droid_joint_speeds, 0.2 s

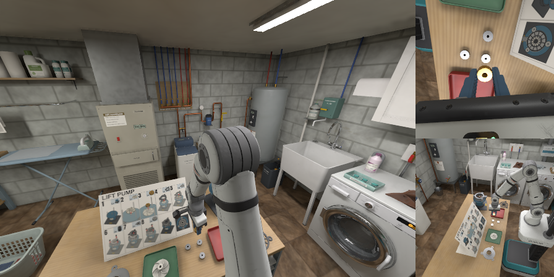R joints -5 18 131 -1 31 -97, 444 30 129, 1 -1 -100, 98 21 0, 25. Torso joints 592. Base. Camera 11 121 780, 87 -29 -39, -32 -95 0

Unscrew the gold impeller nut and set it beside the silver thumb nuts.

[-0.42, 0.22, 0.42, 0.11, -0.63, 0.96, 1.00, 0.000, 0.000, 0.000, 0.00]
